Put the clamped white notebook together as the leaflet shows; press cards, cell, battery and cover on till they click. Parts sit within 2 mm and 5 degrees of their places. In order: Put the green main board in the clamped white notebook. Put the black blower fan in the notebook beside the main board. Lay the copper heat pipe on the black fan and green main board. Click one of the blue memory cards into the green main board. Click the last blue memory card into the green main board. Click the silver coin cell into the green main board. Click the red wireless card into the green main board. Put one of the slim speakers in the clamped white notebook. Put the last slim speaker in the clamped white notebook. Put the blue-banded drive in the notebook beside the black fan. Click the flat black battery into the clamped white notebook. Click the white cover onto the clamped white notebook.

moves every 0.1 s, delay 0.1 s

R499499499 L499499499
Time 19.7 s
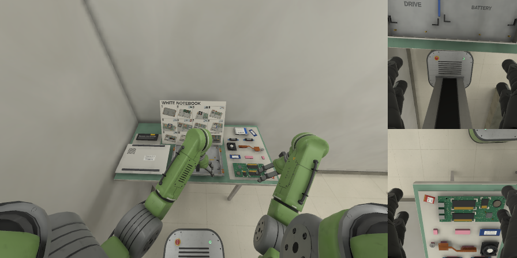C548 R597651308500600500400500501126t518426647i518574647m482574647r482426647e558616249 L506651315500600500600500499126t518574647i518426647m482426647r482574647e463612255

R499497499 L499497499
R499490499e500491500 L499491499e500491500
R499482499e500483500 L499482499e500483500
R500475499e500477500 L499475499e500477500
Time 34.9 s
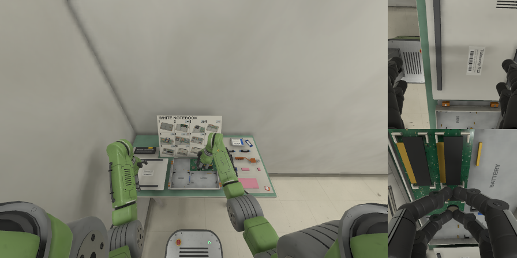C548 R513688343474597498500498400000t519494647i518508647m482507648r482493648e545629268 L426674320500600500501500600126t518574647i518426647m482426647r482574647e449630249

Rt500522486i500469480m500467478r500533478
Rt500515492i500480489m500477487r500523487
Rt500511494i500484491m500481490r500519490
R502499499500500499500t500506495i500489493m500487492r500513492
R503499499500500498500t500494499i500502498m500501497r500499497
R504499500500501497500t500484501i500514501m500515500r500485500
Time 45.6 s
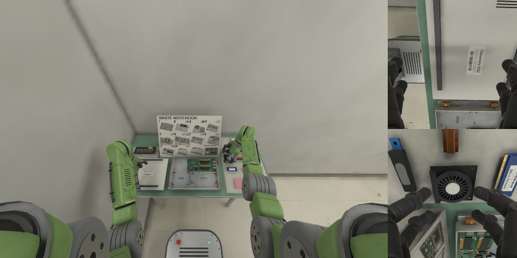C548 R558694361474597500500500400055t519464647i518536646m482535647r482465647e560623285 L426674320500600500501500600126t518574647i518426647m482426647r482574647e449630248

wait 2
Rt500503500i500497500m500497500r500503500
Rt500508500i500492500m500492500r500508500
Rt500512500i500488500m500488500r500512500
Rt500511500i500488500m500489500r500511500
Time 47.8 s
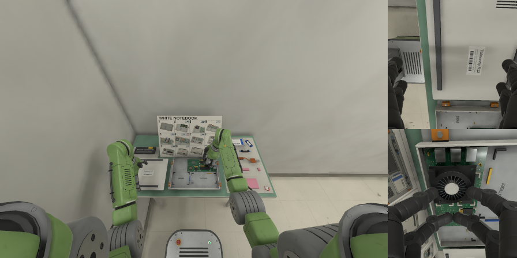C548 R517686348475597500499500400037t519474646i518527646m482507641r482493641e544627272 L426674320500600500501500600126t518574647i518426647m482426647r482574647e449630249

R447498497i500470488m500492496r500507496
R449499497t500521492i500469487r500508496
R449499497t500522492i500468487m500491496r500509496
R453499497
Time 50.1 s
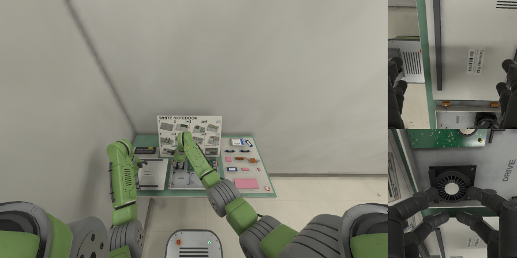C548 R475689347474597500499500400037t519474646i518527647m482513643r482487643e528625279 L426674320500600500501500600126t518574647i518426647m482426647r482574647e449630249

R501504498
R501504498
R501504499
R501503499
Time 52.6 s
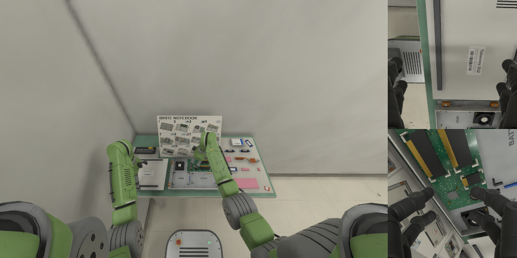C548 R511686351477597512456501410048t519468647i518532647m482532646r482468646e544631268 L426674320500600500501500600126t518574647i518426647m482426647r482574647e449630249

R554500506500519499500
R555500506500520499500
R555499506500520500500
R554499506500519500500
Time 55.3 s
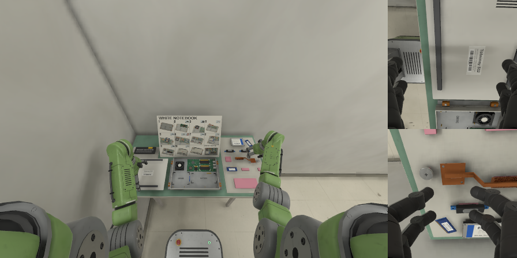C548 R604690363500597526400500502048t519468647i518532647m482532646r482468646e570628277 L426674320500600500501500600126t518574647i518426647m482426647r482574647e449630249

hold
hold
R500502499t500505499i500494499m500495500r500505500
R500505499t500505499
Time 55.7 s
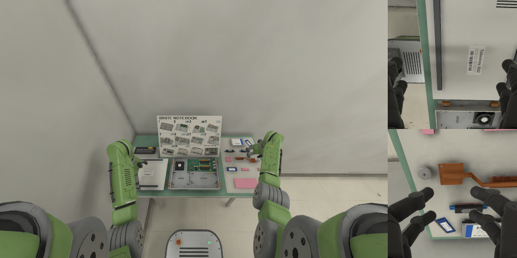C548 R603690363500597526400500502046t519469647i518531647m482531646r482469646e570628277 L426674320500600500501500600126t518574647i518426647m482426647r482574647e449630249

R500507499t500505500i500495500
R500507499t500504500i500496500m500495500r500504500
R500506499t500502500i500496499m500496499r500504499
R500504499t500509497i500485496m500485496r500515496
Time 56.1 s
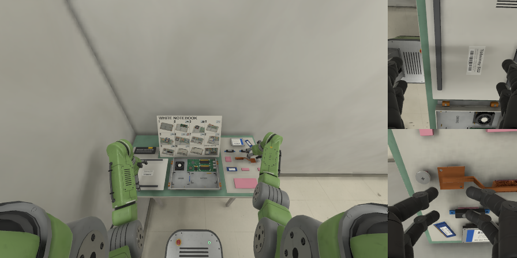C548 R603693363500597526400500502034t519475646i518525646m482525646r482474646e570628277 L426674320500600500501500600126t518574647i518426647m482426647r482574647e449630249

R500502499500499499500t500501500i500498500m500498500r500501500
Rt500508498i500489497m500489497r500511497
Rt500497502i500507502m500506502r500494502
Rr500495502
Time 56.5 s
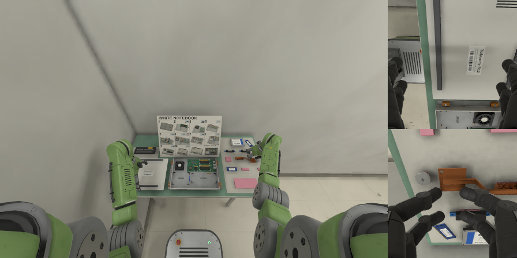C548 R603694363501597526400501501019t519481645i518516644m482516644r482483644e570628278 L426674320500600500501500600126t518574647i518426647m482426647r482574647e449630249

Rt500499501i500503502m500502502r500498502
Rt500507501i500494502m500493501r500507501
Rt500504500i500498500m500498500r500503500
Rt500508497i500489496m500489496r500511496
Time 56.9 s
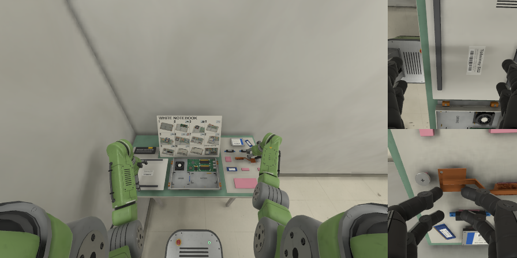C548 R603694363501597526400500501019t519483647i518518647m482517647r482482647e570628278 L426674320500600500501500600126t518574647i518426647m482426647r482574647e449630249

Rt500517492i500475489m500476489r500524489
Rt500525488i500465482m500466482r500534482
R500498499t500526487i500464480
R500493499t500527487
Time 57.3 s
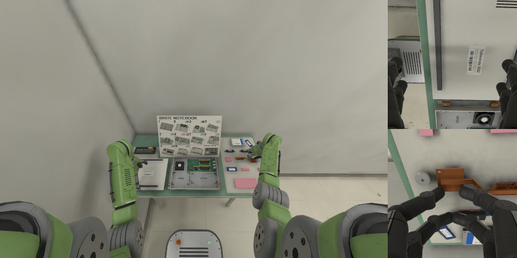C548 R603694363501597526400500501017t519483646i518517646m482505641r482495641e570628278 L426674320500600500501500600126t518574647i518426647m482426647r482574647e449630249

R498487499t500527486i500463478
R491481498t500527486i500462477m500476485r500524485
R481478497t500527486i500461477
R466485495
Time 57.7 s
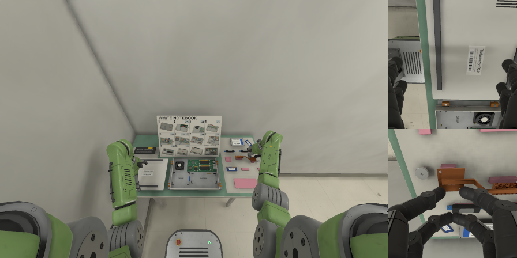C548 R599687363501597526400501501017t519484646i518517647m482505641r482495641e567628276 L426674320500600500501500600126t518574647i518426647m482426647r482574647e448630248

R452494494
R446499494i500461476
R445499494
R446499494
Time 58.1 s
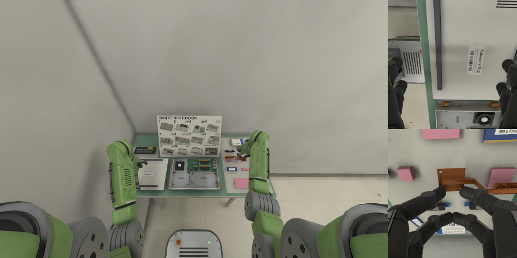C548 R578686361501597526400501501017t519484646i518518647m482505641r482495641e559632270 L426674320500600500501500600126t518574647i518426647m482426647r482574647e449630249

R446500493500500501500
R446500494
R446500495
R447500496
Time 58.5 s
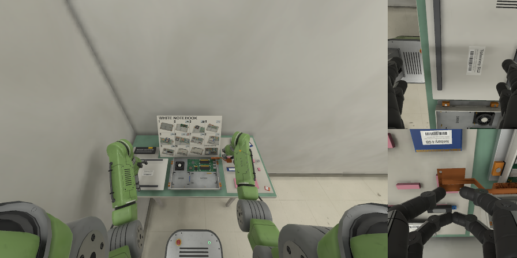C548 R554686359501597526400501501017t519484646i518518647m482505641r482495641e551634266 L426674320500600500501500600126t518574647i518426647m482426647r482574647e449630249

R446499497
R445499498
R446499499
R447500500
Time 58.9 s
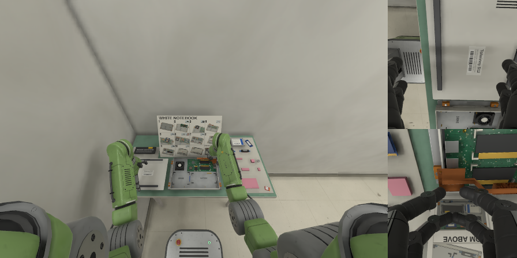C548 R530686358501597526400501501017t519484646i518518647m482505641r482495641e545634267 L426674321500600500501500600126t518574647i518426647m482426647r482574647e449630249

R447499501
R451499501
R456500501
R464501500
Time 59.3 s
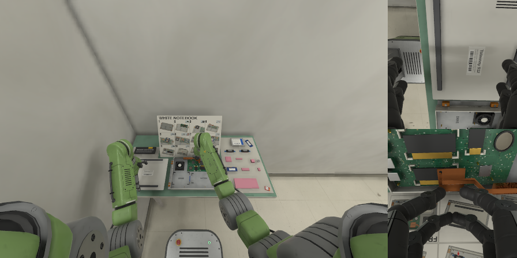C548 R509686359501597526400501501017t519484646i518518647m482505641r482495641e537632271 L426674320500600500501500600126t518574647i518426647m482426647r482574647e449630249

R473502500
R485504500
R494505499
R499504499
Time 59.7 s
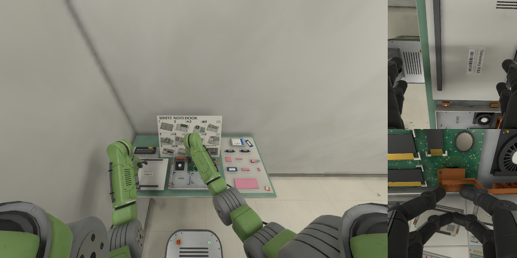C548 R501688359501597526400501501017t519484646i518518647m482505641r482495641e534631274 L426674320500600500501500600126t518574647i518426647m482426647r482574647e449630249

R501502499
R501500499
hold
hold
hold
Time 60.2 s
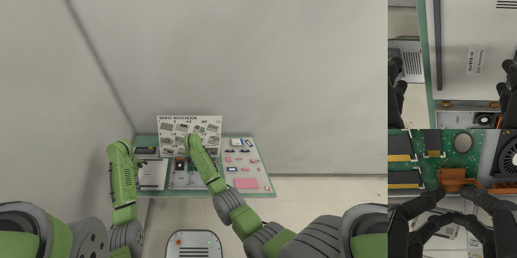C548 R501689359501597526400501501017t519484646i518518647m482505641r482495641e534631274 L426674320500600500501500600126t518574647i518426647m482426647r482574647e449630249

hold
R503499499
hold
hold
hold
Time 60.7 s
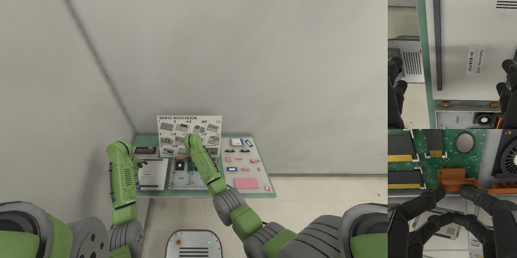C548 R501689359501597526400500501017t519484646i518518647m482505641r482495641e534631273 L426674320500600500501500600126t518574647i518426647m482426647r482574647e449630249

R501500499501500501500
hold
R501500499501500502500
R500500499
R500501498501500502500
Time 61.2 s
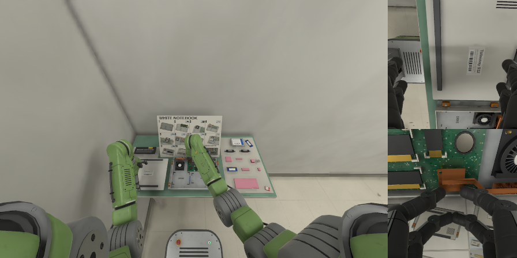C548 R501689359499596527400499501017t519484646i518518647m482505641r482495641e535632272 L426674320500600500501500600126t518574647i518426647m482426647r482574647e449630249

R500501499
R501502499501499501500
R501503499
R501505499
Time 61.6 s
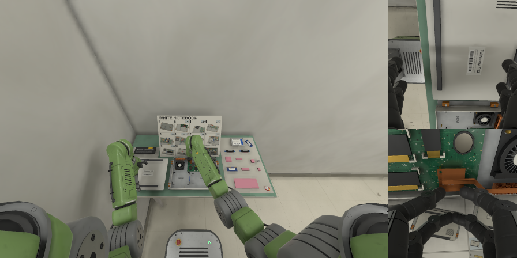C548 R501690359497596528400497500017t519484646i518518647m482505641r482495641e535633271 L426674320500600500501500600126t518574647i518426647m482426647r482574647e449630249

R501505499
R501504499
R501503499
R500501499
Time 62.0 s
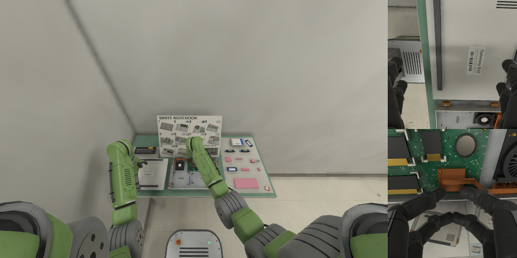C548 R501692359497596528400497500017t519484646i518518647m482505641r482495641e535633272 L426674321500600500501500600126t518574647i518426647m482426647r482574647e449630249

hold
R501500499
hold
Ri500461477
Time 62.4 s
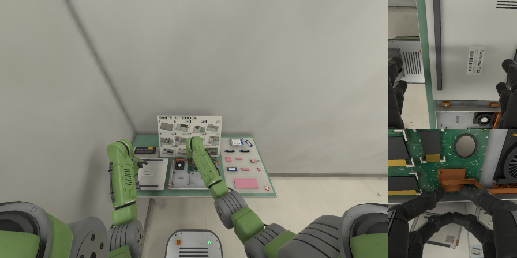C548 R501692359497596528400497500017t519484646i518518647m482505641r482495641e535633272 L426674321500600500501500600126t518574647i518426647m482426647r482574647e449630249

Rt500516492i500473486m500488494r500512494
R501499499t500494499i500499497m500513503r500487503
Rt500479501i500519500m500532505r500469505
R501497500t500476501i500524500m500533504r500468504
R501493499r500477502
